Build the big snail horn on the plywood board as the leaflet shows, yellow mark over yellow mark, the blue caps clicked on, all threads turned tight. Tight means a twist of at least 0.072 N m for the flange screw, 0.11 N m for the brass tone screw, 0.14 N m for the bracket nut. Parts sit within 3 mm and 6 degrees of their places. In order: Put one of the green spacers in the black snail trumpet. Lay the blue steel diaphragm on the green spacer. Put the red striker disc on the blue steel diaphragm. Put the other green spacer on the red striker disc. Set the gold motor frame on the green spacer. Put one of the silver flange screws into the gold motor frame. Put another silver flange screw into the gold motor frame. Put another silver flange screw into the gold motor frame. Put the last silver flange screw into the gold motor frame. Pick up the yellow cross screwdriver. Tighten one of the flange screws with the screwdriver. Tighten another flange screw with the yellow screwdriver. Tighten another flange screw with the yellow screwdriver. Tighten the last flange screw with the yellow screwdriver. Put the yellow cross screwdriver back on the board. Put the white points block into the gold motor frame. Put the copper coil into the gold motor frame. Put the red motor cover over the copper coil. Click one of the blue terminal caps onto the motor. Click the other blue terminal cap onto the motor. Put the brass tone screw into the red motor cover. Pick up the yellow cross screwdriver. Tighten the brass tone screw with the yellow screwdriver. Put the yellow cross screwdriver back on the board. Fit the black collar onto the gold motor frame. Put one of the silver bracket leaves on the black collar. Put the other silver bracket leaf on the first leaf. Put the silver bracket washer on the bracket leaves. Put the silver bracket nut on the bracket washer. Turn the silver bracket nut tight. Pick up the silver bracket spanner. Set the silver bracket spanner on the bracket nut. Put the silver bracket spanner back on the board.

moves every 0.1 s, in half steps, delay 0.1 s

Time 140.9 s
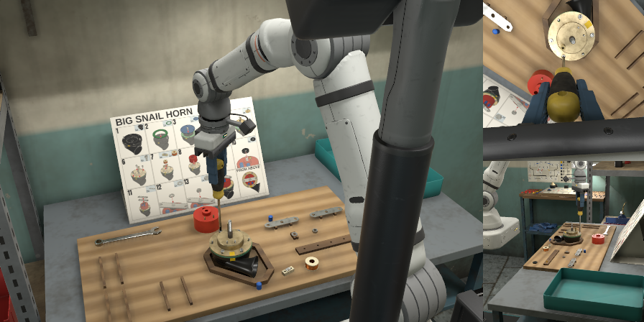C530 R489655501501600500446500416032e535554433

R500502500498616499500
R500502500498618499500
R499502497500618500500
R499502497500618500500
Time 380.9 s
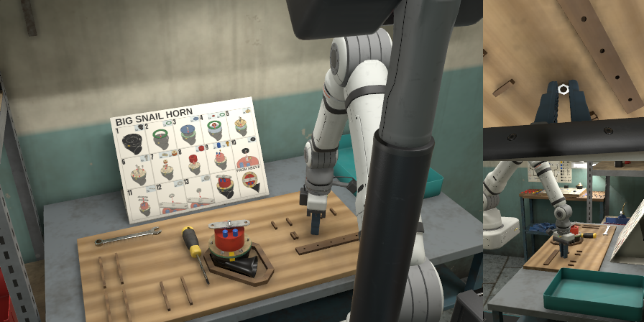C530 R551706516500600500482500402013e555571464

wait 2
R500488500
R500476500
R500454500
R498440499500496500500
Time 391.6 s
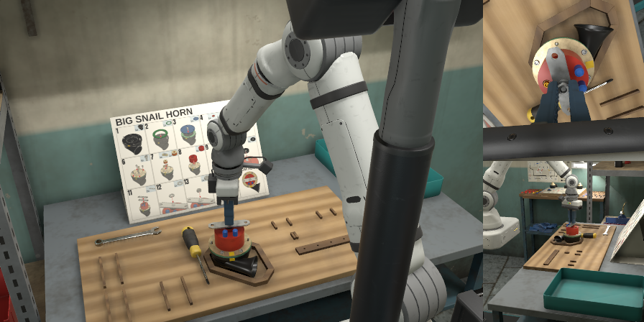C530 R495679492500600500486500401012e533556436

R499500502500624500500
R499500502500626500500
R500500500500626500500
R500500500500626500500
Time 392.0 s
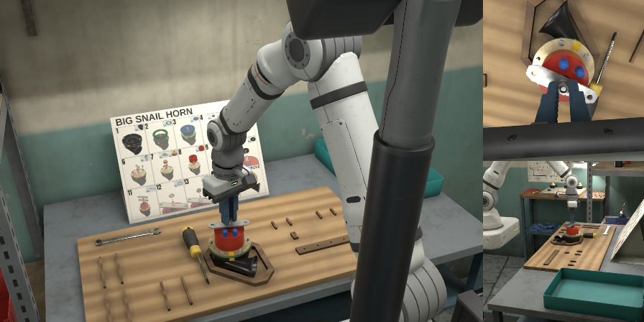C530 R494679492500600500415500447012e533556436

R502500501500624500500
R501500503498624499500
R501500503498624499500
R500500500499626497500
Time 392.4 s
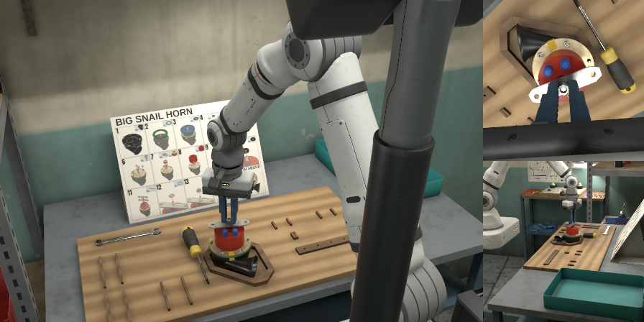C530 R494679492500600500405500530012e533557436

R501500498501626498500
R501500498501626498500
R502500501500624500500
R502500501500624500500
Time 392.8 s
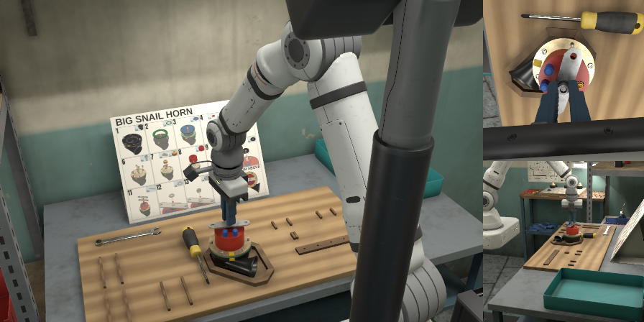C530 R494679492500600500462500593012e533557436

R502500501500626500500
R500500500501626498500
R502500501498618499500
R501500498500576500500
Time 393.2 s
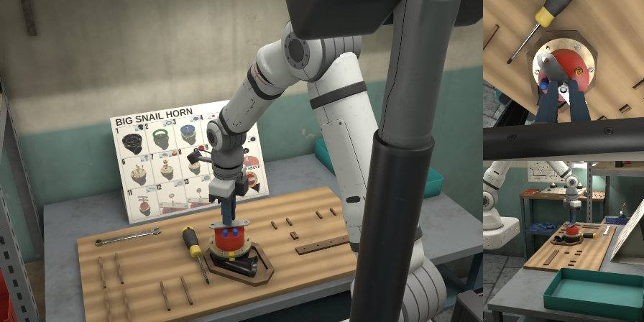C530 R494679492500600500546500589012e533557436

R501500498500532500500
hold
hold
R500500500500500500510
R500500500500500500507
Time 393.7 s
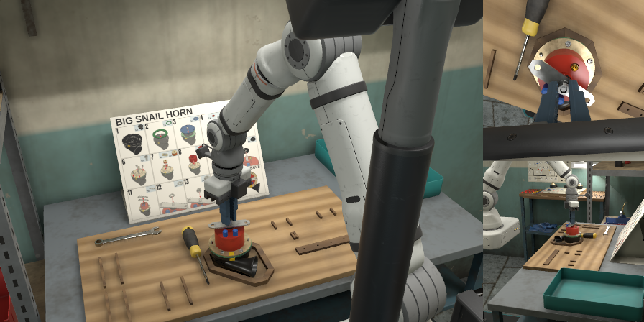C530 R494679492500600500566500575012e533557436

hold
hold
R500498500500492500500
R500498500500452500500
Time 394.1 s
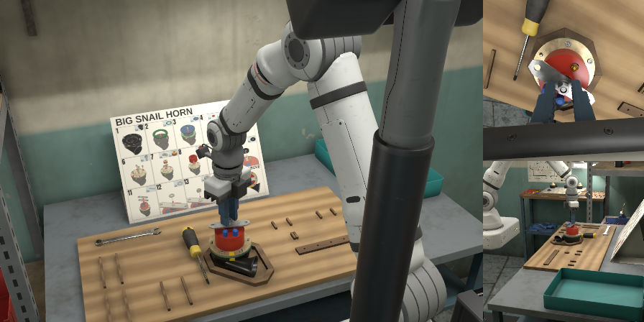C530 R494679492500600500566500575019e533557436

R500500500500406500500
R500500500500380500500
R500500500500376500500
R501498498500376500500
